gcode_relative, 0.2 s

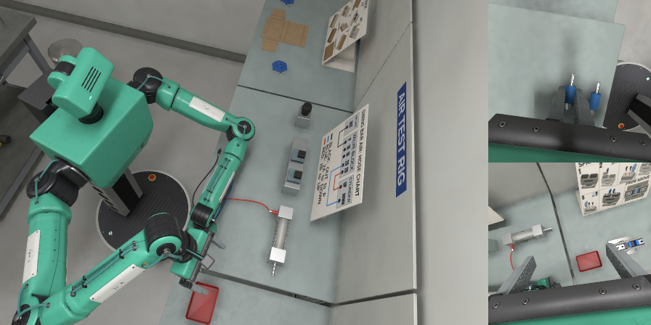R 640 -229 1322, 53 7 -85, 13 -99 0, 110. L 501 -91 865, 3 -17 -99, -98 -20 0, 14. Base. Camera 720 -339 2177, -16 44 -89, 88 46 7

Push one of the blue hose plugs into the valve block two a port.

T2 G91 G1 X0.5 Y2.8 Z14.2 A-0.2 B-0.2 C1.0 S0.4
